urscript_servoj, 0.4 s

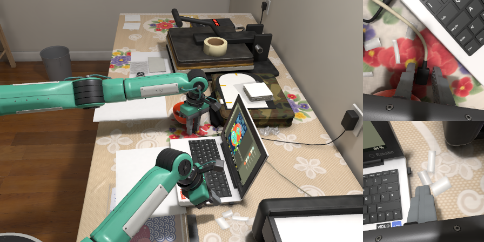R joints 76 5 -61 59 -142 78 43, 844 -7 830, 59 4 -81, 6 -100 -1, 0. L joints 82 18 -48 21 -125 97 -54, 819 369 774, -3 -9 -100, -79 -61 8, 26. Torso joints 443. Camera 682 -566 1590, 8 77 -63, 100 -7 3
servoj([1.3188, 0.0852, -1.0647, 1.0362, -2.4788, 1.3627, 0.7544]) # right
rq_move(255) # right
servoj([1.4268, 0.3122, -0.8319, 0.3631, -2.1806, 1.6998, -0.9436]) # left
rq_move(196) # left
set_torso([0.443])

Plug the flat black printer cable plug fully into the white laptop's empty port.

servoj([1.3197, 0.0816, -1.0648, 1.0272, -2.4778, 1.3596, 0.7510]) # right
servoj([1.4332, 0.2978, -0.8322, 0.3183, -2.1791, 1.6861, -0.9644]) # left
rq_move(255) # left
